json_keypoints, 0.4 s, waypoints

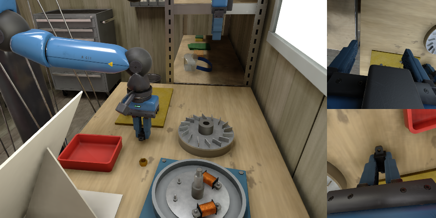R 404 -170 24, 0 0 -100, -100 8 0, 18. L 616 165 254, 0 0 -100, 0 -100 0, 94. Base. Camera 562 -695 424, -15 85 -50, 99 16 -2
{"right": {"points": [404.8, -169.9, 144.0, 423.5, -171.8, 24.0, 385.5, -168.7, 24.1]}, "left": {"points": [616.2, 165.2, 374.4, 616.3, 108.2, 254.4, 616.3, 222.2, 254.4]}, "base": [0.0, 0.0, 0.000]}

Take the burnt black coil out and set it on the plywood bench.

{"right": {"points": [404.5, -170.1, 134.4, 414.7, -171.1, 14.4, 394.3, -169.4, 14.4]}, "left": {"points": [616.3, 165.4, 373.9, 616.3, 108.4, 253.9, 616.3, 222.4, 253.9]}, "base": [0.1, 0.0, 0.000]}
